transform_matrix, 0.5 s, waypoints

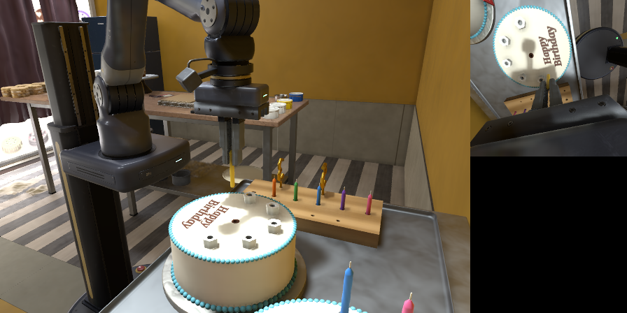R 540 -160 188, -1 0 -100, -99 -13 1, 7. Base. Camera 825 -585 378, -52 78 -35, 84 54 -2
matrix: 0.131 -0.991 -0.012 0.540 -0.991 -0.131 0.002 -0.160 -0.003 0.011 -1.000 0.188; gripper: 0.007
base: 0.000 0.000 0.000

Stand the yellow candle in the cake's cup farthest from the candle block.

matrix: 0.130 -0.991 -0.010 0.575 -0.991 -0.130 -0.003 -0.263 0.001 0.011 -1.000 0.193
